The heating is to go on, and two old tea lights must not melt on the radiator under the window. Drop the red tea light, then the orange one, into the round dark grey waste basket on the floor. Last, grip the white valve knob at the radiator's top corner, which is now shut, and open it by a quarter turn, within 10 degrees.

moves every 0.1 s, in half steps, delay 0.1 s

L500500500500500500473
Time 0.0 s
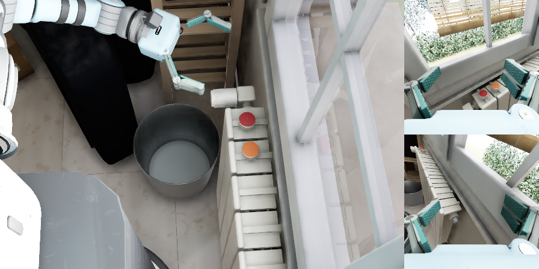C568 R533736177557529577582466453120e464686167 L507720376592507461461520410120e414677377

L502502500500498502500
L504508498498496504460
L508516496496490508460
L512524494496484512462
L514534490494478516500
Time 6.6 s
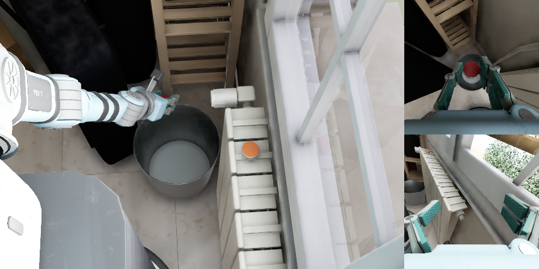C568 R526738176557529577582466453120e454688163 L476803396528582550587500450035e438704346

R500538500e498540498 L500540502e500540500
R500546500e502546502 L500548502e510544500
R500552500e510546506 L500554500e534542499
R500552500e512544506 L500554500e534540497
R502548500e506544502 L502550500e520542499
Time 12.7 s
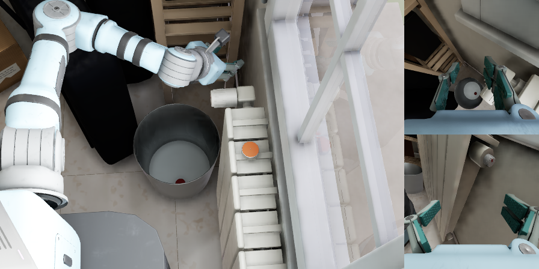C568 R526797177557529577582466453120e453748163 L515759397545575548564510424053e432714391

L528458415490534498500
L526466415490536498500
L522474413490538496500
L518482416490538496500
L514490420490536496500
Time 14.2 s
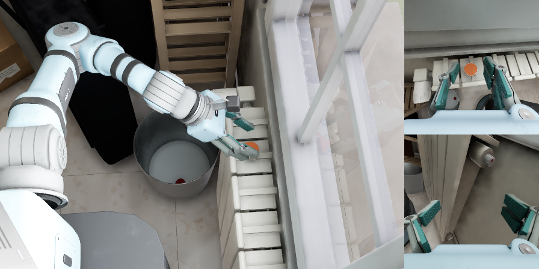C568 R526797176557529577582466453120e453748163 L522752348568573490494491401052e435726386

hold
L504510500
L508522500
L512534500
L510542498
L506536498
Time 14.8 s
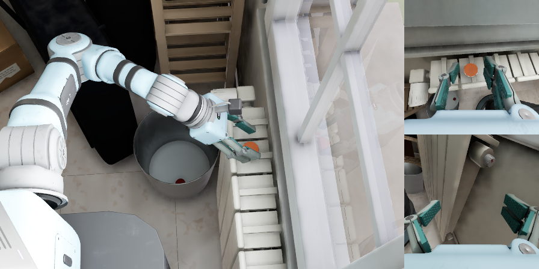C568 R526797176557529577582466453120e453748163 L524757348568573489494491401052e435733383

L502522498
L500510500
hold
hold
L500498500500500500472
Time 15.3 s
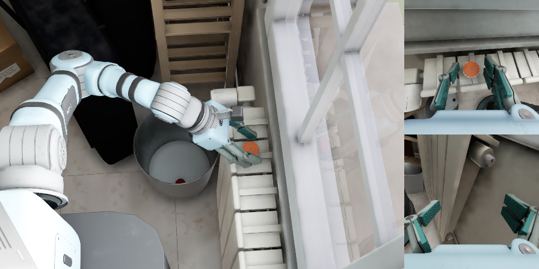C568 R526797176557529577582466453120e453748163 L525762348568573490494491401053e434740378

hold
L500500500
hold
hold
hold
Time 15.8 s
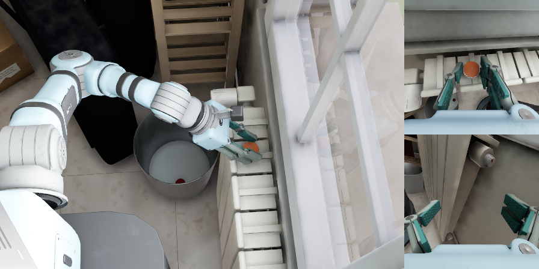C568 R526797176557529577582466453120e453748163 L525762348568573490494491401037e435740378

L500494500
L498484504500498500500
L496476512502494500500
L495472524504488502500
L495472542506480504500
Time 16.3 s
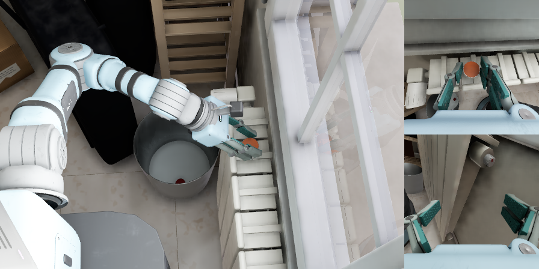C568 R526797176557529577582466453120e453748163 L524758350568573494499492400037e435734382

L495476558506472504500
L492484568508466502500
L490488572508464502500
L488492572508462502500
L486496572508460502500
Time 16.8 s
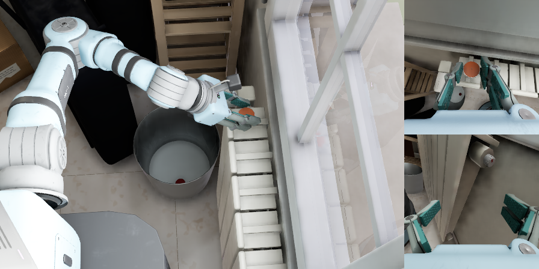C568 R526797177557529577582466453120e453748163 L522753367564575517528498404037e435722388

L482502574508460502500
L478506573508462502500
L472514573508462502500
L468520573506460502500
L464526575506460504500
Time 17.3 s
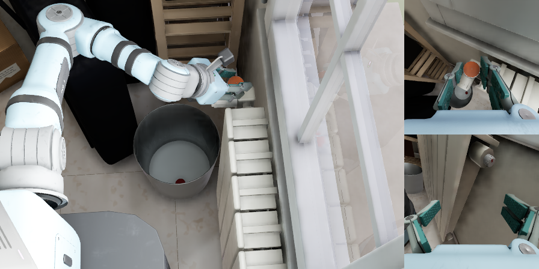C568 R526797176557529577582466453120e453748163 L516756386553573543560503420037e433716390

L462534573506462504500
L458544575506462504500
L454554573504462502500
L452566567504468502500
L451578559502472502500
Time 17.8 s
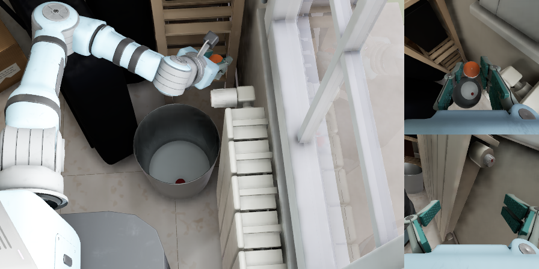C568 R526797176557529577582466453120e453748163 L507766404536572559581507441037e430716390

L453588547500478500500
L457596533498484500500
L460602519496492498500
L464606507496496496500
L468608497496500494500
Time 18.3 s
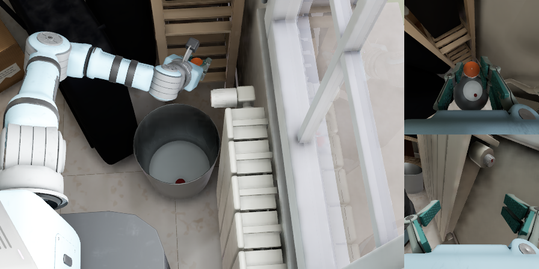C568 R526797177557529577582466453120e453748163 L495794414528573562589505454037e421734381

L470610487496502494500
L472610481496504494500
L471608477
L473606475498504498500
L473608473498504498500
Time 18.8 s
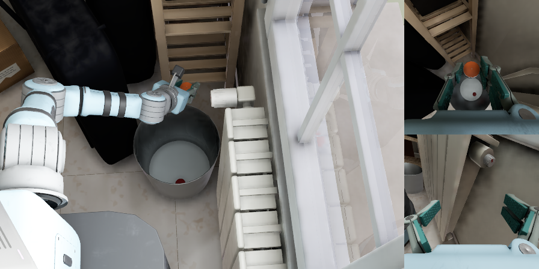C568 R526797176557529577582466453120e453748163 L489820410531573560588501453037e418749368

L473608469496504500500
L473608467
L471608465492502504500
L471604461488502506500
L471590461488502508500
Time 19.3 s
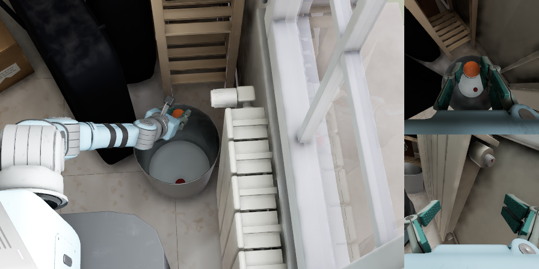C568 R526797176557529577582466453120e453748163 L482848403532576557587500451037e424761352

L473574463488500508500
L479554469488500506500
L487534478490500504500
L494518488494500504500
hold
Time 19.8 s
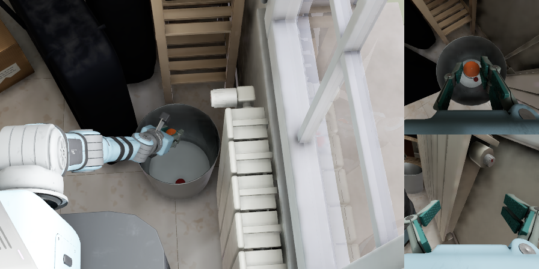C568 R526797176557529577582466453120e453748163 L477863396529582550587500450036e437764346

hold
hold
L500500500500500500515
hold
hold
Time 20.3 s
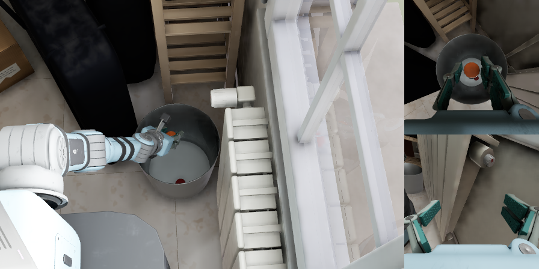C568 R526797176557529577582466453120e453748163 L477863396529582550587500450052e438764346

hold
hold
hold
hold
L500496502498500496506
